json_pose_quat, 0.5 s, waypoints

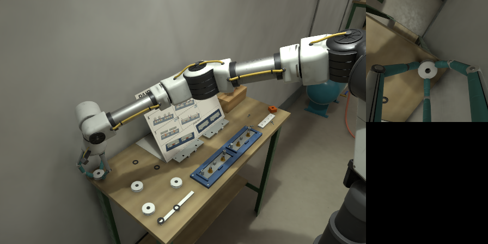R 715 -485 22, 8 -13 -99, 59 -79 16, 37, tips 0 -24 199, 22 13 199, -21 12 199. Base. Camera 591 306 801, -21 -78 -60, -96 27 -1
{"arm": {"position": [0.715, -0.485, 0.022], "rotation": [0.076, 0.946, 0.315, 0.019], "gripper": 0.037, "thumb": [0.000, -0.024, 0.199], "index": [0.022, 0.013, 0.199], "middle": [-0.021, 0.012, 0.199]}, "base": [0.000, 0.000, 0.000]}

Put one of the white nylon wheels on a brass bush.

{"arm": {"position": [0.524, -0.435, 0.055], "rotation": [0.077, 0.990, 0.121, 0.007], "gripper": 0.023, "thumb": [0.000, -0.015, 0.197], "index": [0.009, 0.005, 0.196], "middle": [-0.008, 0.005, 0.195]}}
